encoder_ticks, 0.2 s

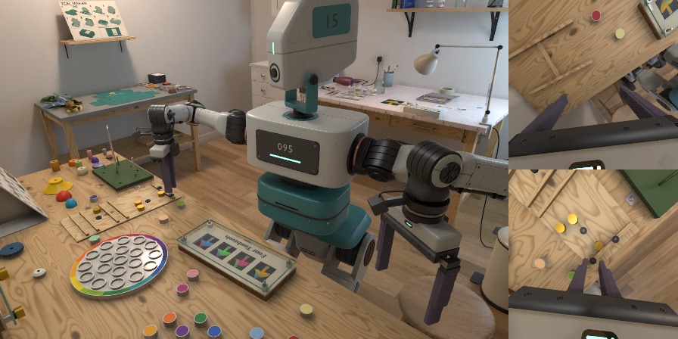R joints 103 108 -84 137 -79 105 92, 233 -414 49, 0 0 -100, -89 -46 0, 27. L joints 135 80 -111 114 -73 108 0, 346 394 126, -1 -1 -100, -58 -82 2, 128. Torso joints 197. Base. Camera 907 479 617, -71 -55 -43, -60 80 -3
3219,3281,1088,3608,1145,3242,3099,27,3580,2963,786,3345,1220,3278,2048,128,197,0,0,2048

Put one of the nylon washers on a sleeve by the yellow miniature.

3211,3284,1079,3609,1134,3230,3095,27,3579,2962,786,3345,1220,3278,2048,128,197,0,0,2048
